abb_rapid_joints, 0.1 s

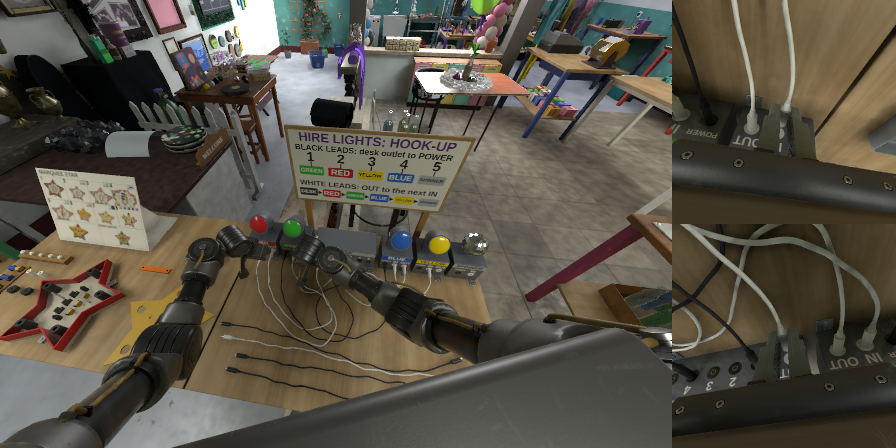R joints 28 -2 -43 75 -8 -88 70, 564 -42 48, 32 -12 -94, 35 94 0, 10. L joints 33 6 -14 64 -47 -68 38, 643 167 49, 32 -12 -94, 35 94 0, 10. Torso joints 936. Base. Camera 127 -16 769, 65 -14 -75, -21 -98 0
T_ROB_R: MoveAbsJ [28.3,-1.7,-43.3,74.8,-7.9,-87.6,69.8], vmax, fine, tool0;
T_ROB_R: g_MoveTo 10.2;
T_ROB_L: MoveAbsJ [33.0,5.7,-14.0,64.0,-46.6,-68.3,38.0], vmax, fine, tool0;
T_ROB_L: g_MoveTo 10.3;
Set_torso [935.6];
Set_base [0.0,0.0,0.0];

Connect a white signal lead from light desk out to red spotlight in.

T_ROB_R: MoveAbsJ [29.1,-2.2,-42.4,73.1,-7.9,-87.0,69.4], vmax, fine, tool0;
T_ROB_R: g_MoveTo 0.4;
T_ROB_L: MoveAbsJ [34.3,5.3,-14.8,61.8,-45.7,-68.0,37.4], vmax, fine, tool0;
T_ROB_L: g_MoveTo 0.3;
